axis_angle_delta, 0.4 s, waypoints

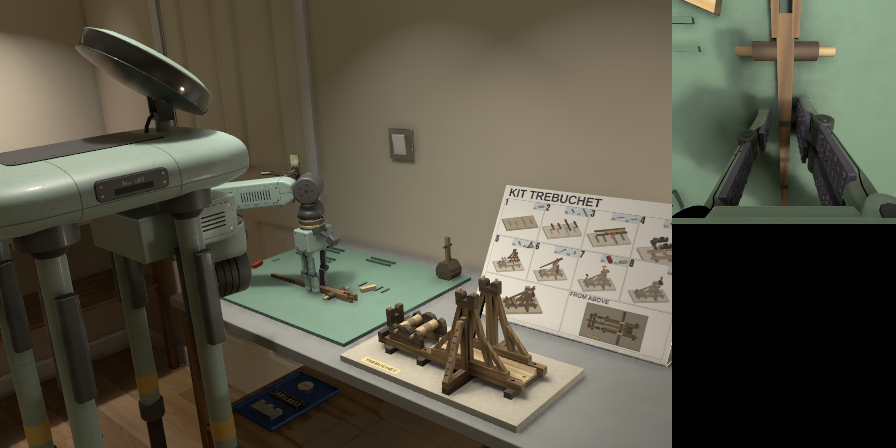R 565 82 852, 0 0 -100, -100 -1 0, 27. Base. Camera -460 -1110 1454, 65 71 -28, 71 -69 -8

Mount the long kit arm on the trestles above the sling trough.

position: -0.1 0.0 -0.3; rotation: 0.42 -0.91 -0.06 0.1; gripper: 0.0
base: -0.1 0.0 0.0
